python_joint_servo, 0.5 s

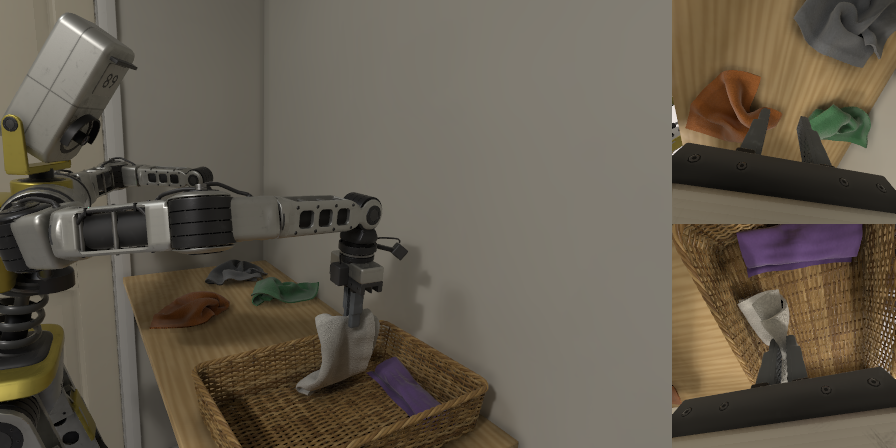R joints 104 42 -108 61 -74 87 12, 558 -332 183, -1 5 -100, 8 -100 -5, 8. L joints 100 72 -97 115 89 -85 -44, 415 320 170, 14 0 -99, 99 7 14, 37. Torso joints 447. Base. Camera 181 -1028 532, 43 88 -21, 90 -43 4
right.servo_j([1.810, 0.733, -1.888, 1.062, -1.290, 1.518, 0.214])
right.gripper.move(0.008)
left.servo_j([1.748, 1.259, -1.687, 1.999, 1.548, -1.491, -0.763])
left.gripper.move(0.037)
torso.move(0.447)
base.move(0.000, 0.000, 0.000)

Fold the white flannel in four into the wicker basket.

right.servo_j([1.721, 0.748, -1.870, 0.910, -1.265, 1.480, 0.049])
right.gripper.move(0.005)
